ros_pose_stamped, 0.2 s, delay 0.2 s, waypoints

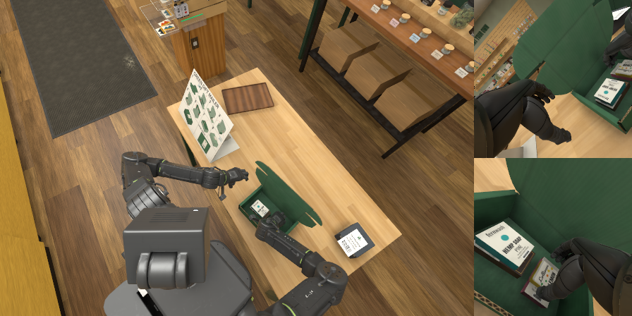R 424 -32 58, 0 0 -100, 100 -2 0, 57, tips 13 4 104, 17 74 105, 3 74 105, -11 75 102, -23 76 91. L 403 187 184, 14 -4 -99, -95 28 -14, 64, tips 13 -1 104, 18 -77 105, 3 -77 105, -10 -78 102, -23 -78 90. Base. Camera 119 -78 1219, 31 31 -90, 72 -69 1
right_pose: {position: {x: 0.4235, y: -0.0320, z: 0.0579}, orientation: {x: 0.714, y: 0.700, z: 0.001, w: 0.000}}
right_gripper: {position: 0.0575}
right_thumb: {thumb_x: 0.0128, thumb_y: 0.0039, thumb_z: 0.1040}
right_index: {index_x: 0.0175, index_y: 0.0740, index_z: 0.1054}
right_middle: {middle_x: 0.0033, middle_y: 0.0738, middle_z: 0.1049}
right_ring: {ring_x: -0.0107, ring_y: 0.0747, ring_z: 0.1017}
right_little: {little_x: -0.0229, little_y: 0.0764, little_z: 0.0911}
left_pose: {position: {x: 0.4026, y: 0.1868, z: 0.1835}, orientation: {x: -0.599, y: 0.798, z: -0.056, w: 0.043}}
left_gripper: {position: 0.0637}
left_thumb: {thumb_x: 0.0130, thumb_y: -0.0008, thumb_z: 0.1045}
left_index: {index_x: 0.0178, index_y: -0.0768, index_z: 0.1053}
left_middle: {middle_x: 0.0032, middle_y: -0.0773, middle_z: 0.1051}
left_ring: {ring_x: -0.0102, ring_y: -0.0779, ring_z: 0.1020}
left_little: {little_x: -0.0233, little_y: -0.0784, little_z: 0.0904}
base: {forward: 0.0000, left: 0.0000, turn_left: 0.000}

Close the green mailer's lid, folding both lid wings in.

right_pose: {position: {x: 0.4122, y: -0.0842, z: 0.1374}, orientation: {x: 0.678, y: 0.734, z: 0.018, w: 0.015}}
right_gripper: {position: 0.0585}
right_thumb: {thumb_x: 0.0129, thumb_y: 0.0036, thumb_z: 0.1045}
right_index: {index_x: 0.0172, index_y: 0.0748, index_z: 0.1056}
right_middle: {middle_x: 0.0034, middle_y: 0.0740, middle_z: 0.1049}
right_ring: {ring_x: -0.0108, ring_y: 0.0749, ring_z: 0.1017}
right_little: {little_x: -0.0226, little_y: 0.0757, little_z: 0.0918}
left_pose: {position: {x: 0.4033, y: 0.1877, z: 0.1829}, orientation: {x: -0.599, y: 0.798, z: -0.057, w: 0.042}}
left_gripper: {position: 0.0640}
left_index: {index_x: 0.0178, index_y: -0.0770, index_z: 0.1053}
left_middle: {middle_x: 0.0033, middle_y: -0.0775, middle_z: 0.1051}
left_ring: {ring_x: -0.0102, ring_y: -0.0780, ring_z: 0.1020}
left_little: {little_x: -0.0231, little_y: -0.0784, little_z: 0.0909}
base: {forward: 0.0001, left: -0.0002, turn_left: 0.000}
